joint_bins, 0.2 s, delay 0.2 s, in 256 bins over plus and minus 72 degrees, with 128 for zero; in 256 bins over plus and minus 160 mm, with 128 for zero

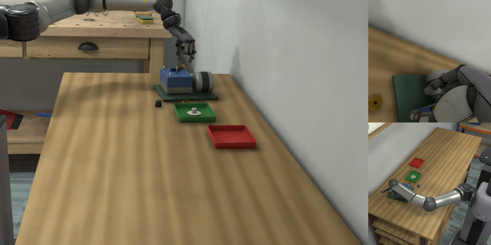R joints 99 22 -92 76 62 -59 35, 250 -669 101, 1 0 -100, -62 -78 -1, 19, tips 12 17 104, 13 61 105, 5 36 62, -8 34 55. Torso joints 713. Base. Camera -1640 -605 549, 94 -4 -34, -2 -100 4

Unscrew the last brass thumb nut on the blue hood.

129 142 124 106 126 101 162 61 128 128 128 128 128 128 128 128 128 128 128 128 129 128 128 128
